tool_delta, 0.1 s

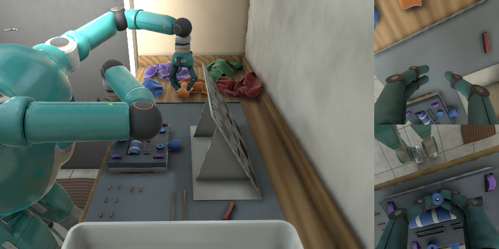R -225 544 891, 1 100 -1, 23 0 97, 15, tips 0 -17 145, 12 16 146, -12 16 147. L -17 472 1167, 0 100 -1, 90 -1 -43, 30, tips 0 24 145, 12 -23 146, -12 -22 146. Base. Camera 606, 0 49 87, 100 0 0

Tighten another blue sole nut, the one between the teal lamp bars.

R501501500500501556485t500511495i500493497m500491497 L500500500500500500501t500499500i500500500m500501500 B500500500
